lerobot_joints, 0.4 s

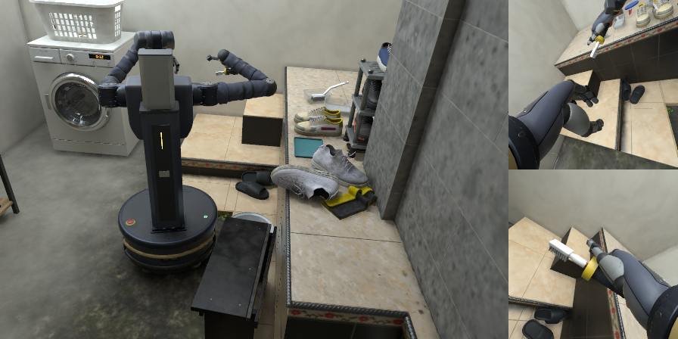R joints 83 78 -62 124 51 -94 64, 500 -410 834, 17 -18 -97, 86 -45 24, 0, tips 65 96 79, 22 51 88, 5 47 83, -12 44 78, -29 46 70. L joints 77 10 -42 80 84 -88 -11, 543 -54 856, -10 -18 -98, -26 95 -14, 34, tips 15 -22 124, 24 -71 126, 7 -71 125, -10 -40 66, -21 -39 60. Torso joints 398. Base. Camera -1680 -69 1564, 83 -19 -53, -19 -98 6
{"right_j1.pos": 83.2, "right_j2.pos": 77.8, "right_j3.pos": -61.9, "right_j4.pos": 124.2, "right_j5.pos": 50.9, "right_j6.pos": -94.4, "right_j7.pos": 63.8, "right_grip.pos": 0, "right_thumb_x.pos": 64.9, "right_thumb_y.pos": 96.3, "right_thumb_z.pos": 79.3, "right_index_x.pos": 21.8, "right_index_y.pos": 50.6, "right_index_z.pos": 88.2, "right_middle_x.pos": 5.1, "right_middle_y.pos": 47.1, "right_middle_z.pos": 83.0, "right_ring_x.pos": -11.6, "right_ring_y.pos": 44.3, "right_ring_z.pos": 77.7, "right_little_x.pos": -29.2, "right_little_y.pos": 46.2, "right_little_z.pos": 69.9, "left_j1.pos": 76.7, "left_j2.pos": 10.2, "left_j3.pos": -42.3, "left_j4.pos": 79.9, "left_j5.pos": 84.1, "left_j6.pos": -88.2, "left_j7.pos": -10.9, "left_grip.pos": 36, "left_thumb_x.pos": 15.0, "left_thumb_y.pos": -22.0, "left_thumb_z.pos": 124.4, "left_index_x.pos": 23.6, "left_index_y.pos": -71.2, "left_index_z.pos": 125.6, "left_middle_x.pos": 6.7, "left_middle_y.pos": -71.4, "left_middle_z.pos": 125.5, "left_ring_x.pos": -10.0, "left_ring_y.pos": -40.3, "left_ring_z.pos": 66.2, "left_little_x.pos": -21.1, "left_little_y.pos": -38.9, "left_little_z.pos": 59.8, "t1.pos": 397.9, "forward.pos": 0.0, "left.pos": 0.0, "turn_left.pos": 0.0}

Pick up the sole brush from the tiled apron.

{"right_j1.pos": 83.3, "right_j2.pos": 72.6, "right_j3.pos": -61.2, "right_j4.pos": 121.7, "right_j5.pos": 52.9, "right_j6.pos": -94.2, "right_j7.pos": 64.6, "right_grip.pos": 0, "right_thumb_x.pos": 64.1, "right_thumb_y.pos": 95.4, "right_thumb_z.pos": 80.0, "right_index_x.pos": 21.8, "right_index_y.pos": 48.9, "right_index_z.pos": 84.2, "right_middle_x.pos": 5.1, "right_middle_y.pos": 46.4, "right_middle_z.pos": 77.3, "right_ring_x.pos": -11.6, "right_ring_y.pos": 44.0, "right_ring_z.pos": 73.4, "right_little_x.pos": -29.3, "right_little_y.pos": 46.5, "right_little_z.pos": 68.7, "left_j1.pos": 76.7, "left_j2.pos": 10.2, "left_j3.pos": -42.2, "left_j4.pos": 79.9, "left_j5.pos": 84.2, "left_j6.pos": -88.1, "left_j7.pos": -10.9, "left_grip.pos": 36, "left_thumb_x.pos": 15.1, "left_thumb_y.pos": -22.7, "left_thumb_z.pos": 124.5, "left_index_x.pos": 23.5, "left_index_y.pos": -70.7, "left_index_z.pos": 125.7, "left_middle_x.pos": 6.7, "left_middle_y.pos": -71.4, "left_middle_z.pos": 125.5, "left_ring_x.pos": -10.0, "left_ring_y.pos": -40.4, "left_ring_z.pos": 65.7, "left_little_x.pos": -20.9, "left_little_y.pos": -39.3, "left_little_z.pos": 59.6, "t1.pos": 397.9, "forward.pos": 0.0, "left.pos": 0.0, "turn_left.pos": 0.0}
